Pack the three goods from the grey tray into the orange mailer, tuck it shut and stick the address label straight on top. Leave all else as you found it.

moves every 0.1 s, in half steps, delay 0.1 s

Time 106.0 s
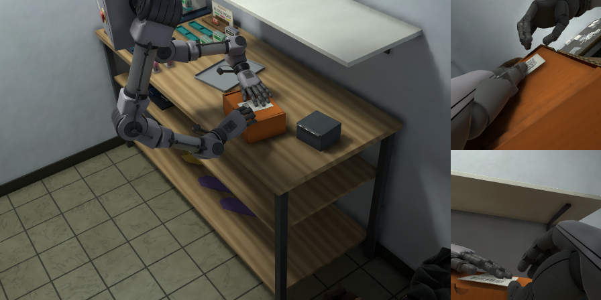C539 R502782637542546578563423511020t524536622i523570626m505571625r487571622l467571610e419727561 L508797676516593467462536585030t556396574i530356596m505347602r480356598l456378586e427733681

Rt475456499 L451510479r500502502
L452508489m500504504
Rt475458499 L454508503m500506506
L461508520
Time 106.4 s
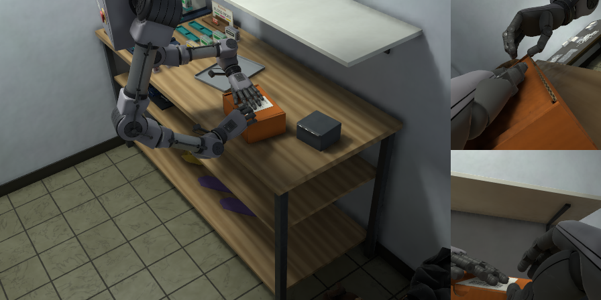C539 R502782637542546578563423510021t524534621i523570626m505571625r487571622l467571610e419727561 L500797674515593468462536585029t556396574i530357598m505346602r480355597l456378586e419734679

Rt475460500 L468506532i500501501m500505505
Rt475461500 L473498541
Rt493491500 L475486545
Rt511519502 L470468553
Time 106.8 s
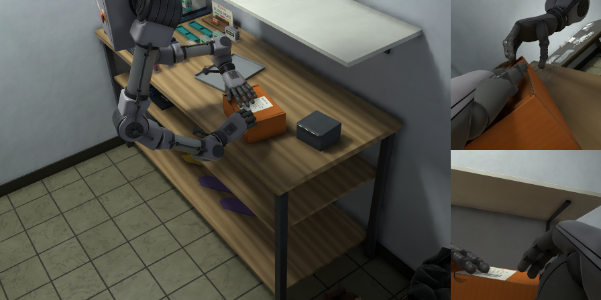C539 R502785636543548577563424513056t501499623i523570626m505571625r487572622l467572610e420727561 L494796681515594468463535586028t556396574i530358598m505349604r480357599l456378586e414734685

R501500502t513523502r500498500 L465454553i500499499r500499499
R497490499t509515500 L456446558m500497497r500498498
R493478492t504507499 L446448560i500499499m500496496r500498498
R490462474 L436452560
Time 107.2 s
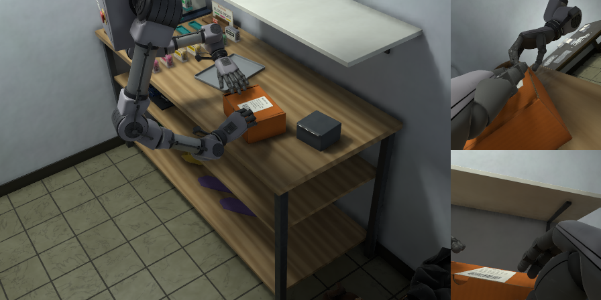C539 R502783636543548577563424513034t515522625i523570626m505571625r487570621l467572610e418726560 L486786693514594469462534586029t556396574i530357597m505348604r480356598l456378586e402732696

R489450455500496500500 L434458556m500498498
R493448438500486500500r500501500 L447468545m500499499
R499456434500478500500 L464478529
R506464433502472499500 L484490513
